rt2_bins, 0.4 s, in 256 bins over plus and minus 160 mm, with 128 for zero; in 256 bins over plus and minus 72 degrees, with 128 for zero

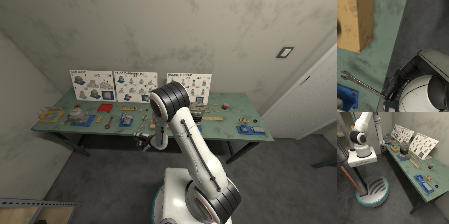R 437 444 833, 36 93 -8, -3 -7 -100, 0, tips 21 55 176, 34 75 179, 9 78 178, -14 60 80, -31 59 73. Base. Head 3 49. Camera 18 162 1632, 65 3 -76, 5 -100 0

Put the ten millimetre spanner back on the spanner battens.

0 130 128 153 128 128 128 254 128 128 128 128 128 128 128 128 128 128 128 128 128 128 128 128 128 128 128 128
